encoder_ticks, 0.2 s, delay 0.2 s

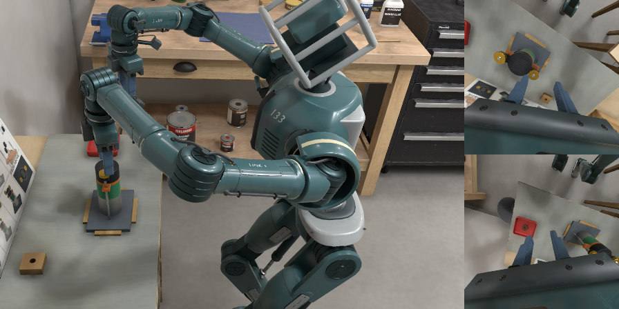R joints 108 34 -86 84 -76 106 -159, 492 -172 247, 0 0 -100, -53 85 0, 35. L joints 111 24 -94 76 -73 98 -110, 519 111 230, 1 0 -100, -29 96 -1, 51. Torso joints 368. Base. Camera 356 1043 988, -11 -78 -61, -99 8 7
3281,2437,1074,3007,1185,3257,237,35,3309,2320,980,2911,1219,3168,792,51,368,0,0,2048

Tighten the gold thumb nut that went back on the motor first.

3274,2279,1074,2891,1177,3240,277,35,3347,2501,995,3075,1235,3214,684,80,367,0,0,2048
